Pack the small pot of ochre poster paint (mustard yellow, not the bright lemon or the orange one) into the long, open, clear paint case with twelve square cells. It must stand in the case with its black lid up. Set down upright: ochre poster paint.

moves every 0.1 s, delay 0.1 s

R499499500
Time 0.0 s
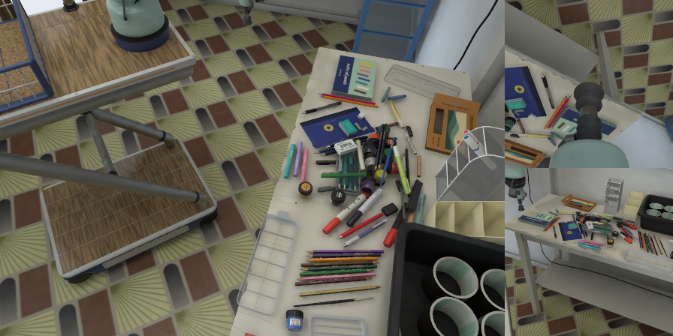C553 R495637470499600500452500588040e435523503

R501501493
R505504483
R511508471
R516512459
R518514452
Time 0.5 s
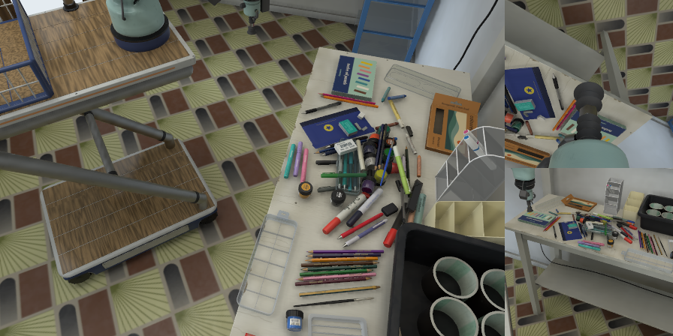C553 R499640460499600500452500588040e442525500

R518514451
R518514452
R518514451
R518514451
R518514452
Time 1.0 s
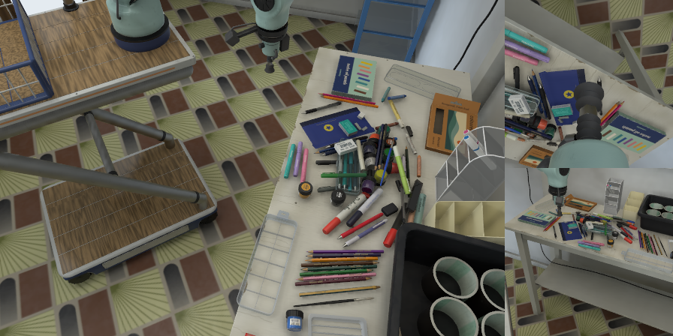C553 R510649433499600501452499588040e461535485

R518514452499500499500
R518514452
R517515453
R517517453
R517520454
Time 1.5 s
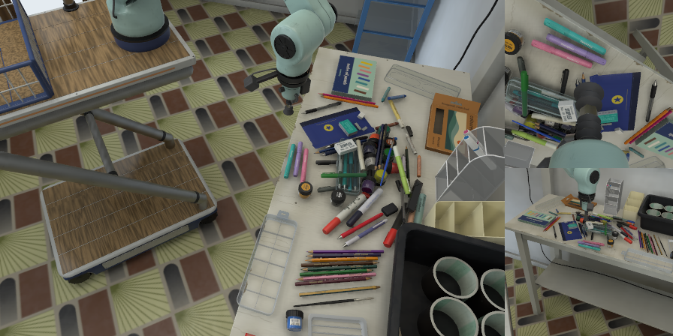C553 R521658406499600500452500588040e474550467

R517523456
R515526460
R513528464
R510525472
R506519482
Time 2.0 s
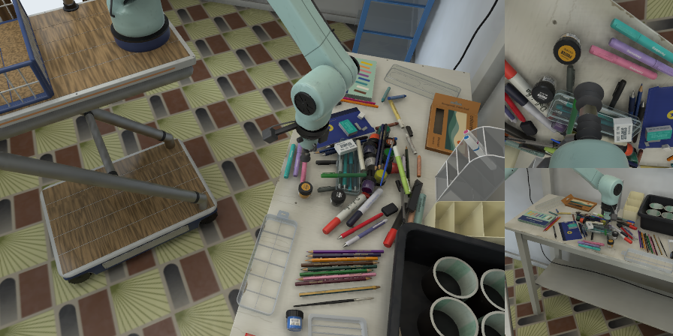C553 R529671385499600500452499588040e482572450

R503511491
hold
R499499500
R499498500
hold
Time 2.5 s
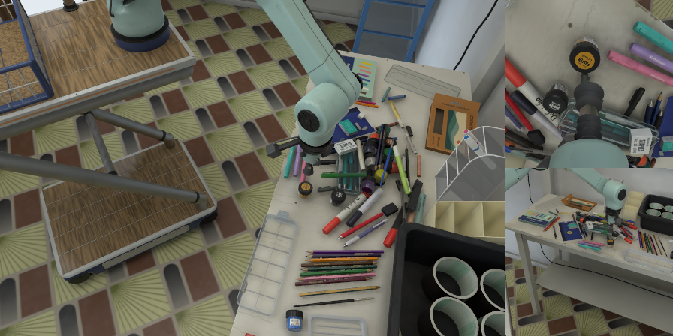C553 R531677379500600500452500588040e484579445

R499503500
R499509499
R499515498
R499519498
R499519499
R499517499500500499460
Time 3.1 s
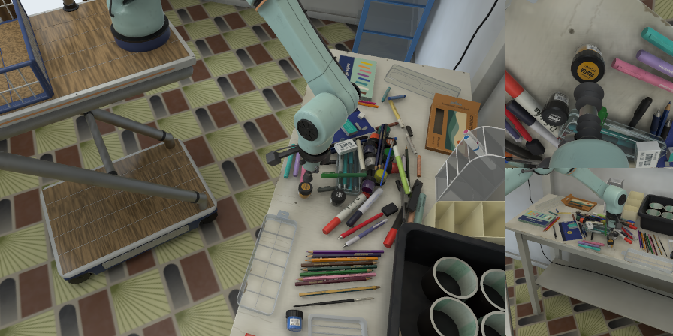C553 R532683378500600500452500588040e485584444

R498513500
R498509501
R499506501
R500504500
hold
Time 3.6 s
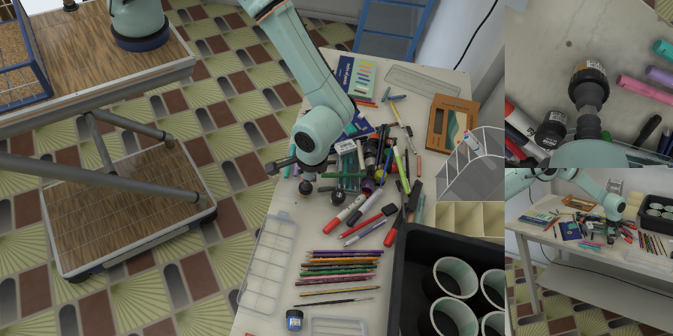C553 R531691378500600500452500588000e486588442

hold
R499493500
R498483499
R496472494
R493468486
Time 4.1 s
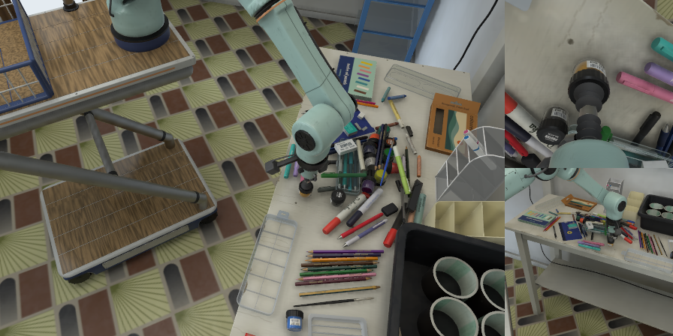C553 R531688378500600500452500588000e485587442

R487476473
R482490461
R480497456
R480499456500500500500
R480501458
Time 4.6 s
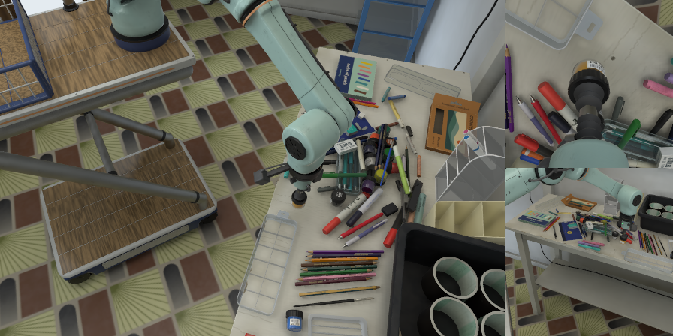C553 R524678361500600500452500588000e479590434

R482503463
R488508476
R494511488
R498507496
hold
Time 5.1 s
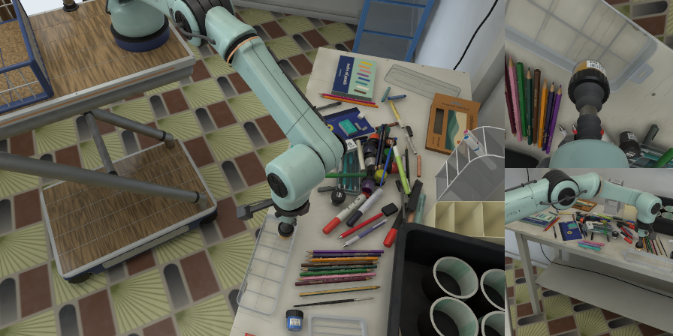C553 R517682345500600500452500588000e474606425

hold
R499504500
R498509499
R498511499
R499510500
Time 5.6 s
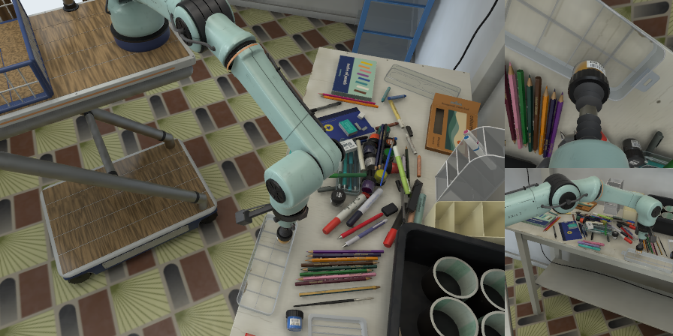C553 R516685344500600500452500588000e474609424

R499509501
R500507501
R500505501
R499503501
hold
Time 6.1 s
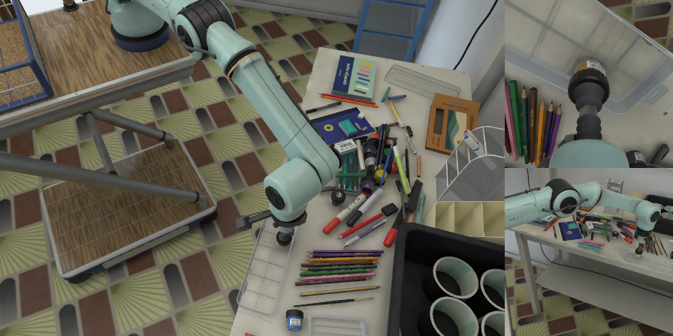C553 R516690344500600500452500588000e474612424

hold
hold
R499499500500500500530
hold
hold
hold
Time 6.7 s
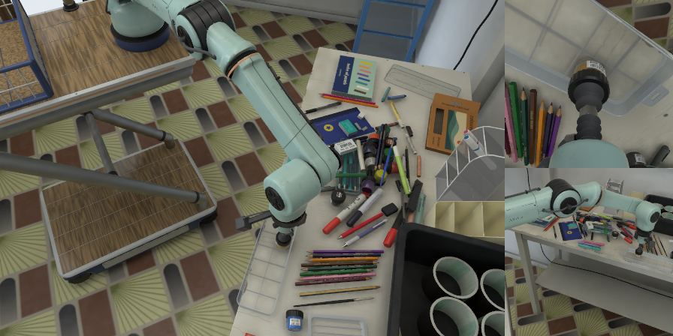C553 R516690344500600500452500588000e474612424

R499499501
hold
R499496501
R499492501
R499484501
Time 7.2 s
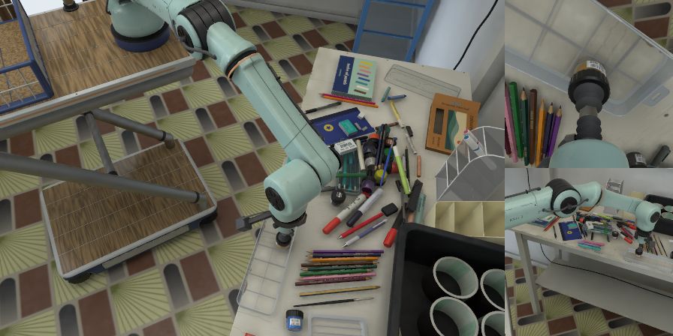C553 R516690344500600500452500588040e474612424

R499475501
R499469500
R499466500
R498470501
R499476501
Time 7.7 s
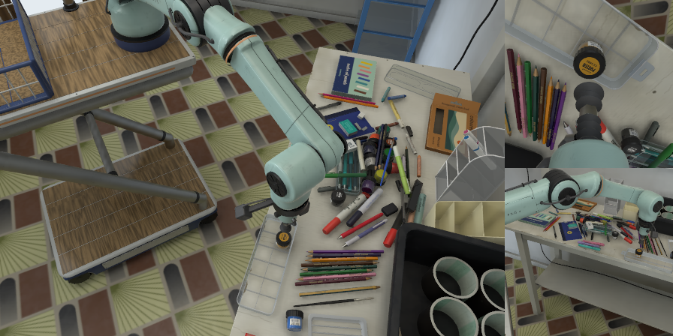C553 R516677344500600500452500588040e474603425

R499485501
hold
hold
hold
hold
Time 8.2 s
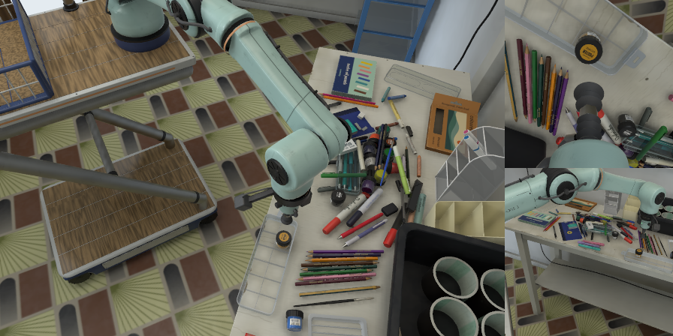C553 R516671344500600500452500588040e473600426

hold
hold
R498497501
R497497501
hold
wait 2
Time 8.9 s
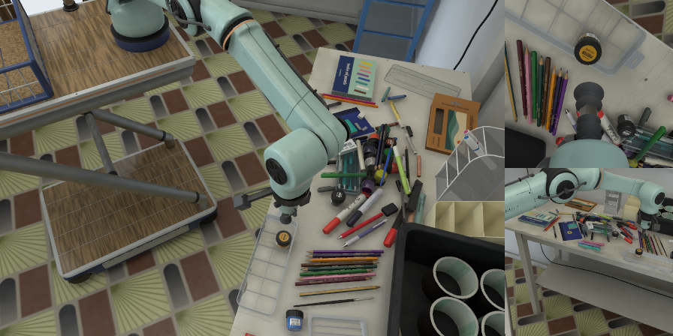C553 R516670344500600500452500588040e473599426

hold
hold
hold
hold
hold
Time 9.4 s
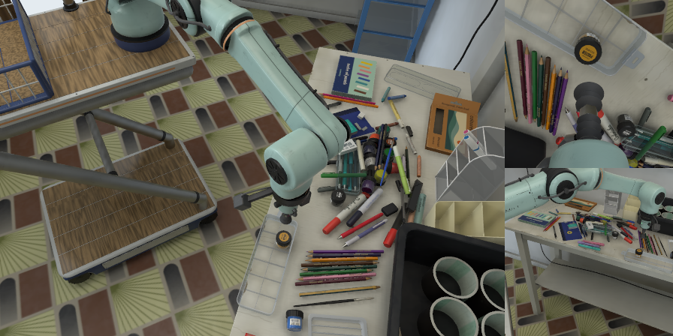C553 R516670344500600500452500588040e473599426

hold
hold
hold
hold
hold
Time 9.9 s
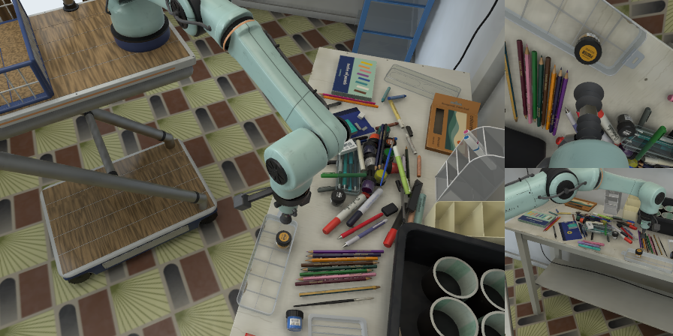C553 R516670344500600500452500588040e473599426

done
